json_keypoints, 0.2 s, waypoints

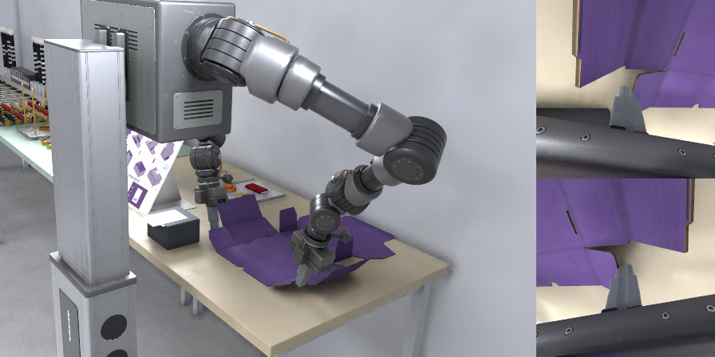R 312 -245 42, 1 28 -96, -2 -96 -28, 0. L 321 137 41, -1 -28 -96, -2 -96 28, 0. Base. Camera -568 -1089 716, 63 71 -32, 76 -65 6
{"right": {"points": [311.6, -277.8, 157.0, 312.5, -235.0, 44.4, 312.1, -254.2, 38.9]}, "left": {"points": [322.2, 171.3, 156.2, 320.9, 127.9, 43.9, 321.3, 147.1, 38.3]}, "base": [0.0, 0.0, 0.000]}

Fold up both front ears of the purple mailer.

{"right": {"points": [312.6, -266.1, 168.0, 313.4, -208.9, 62.1, 313.0, -227.3, 54.0]}, "left": {"points": [321.4, 159.5, 167.2, 320.2, 101.8, 61.5, 320.6, 120.0, 53.4]}}
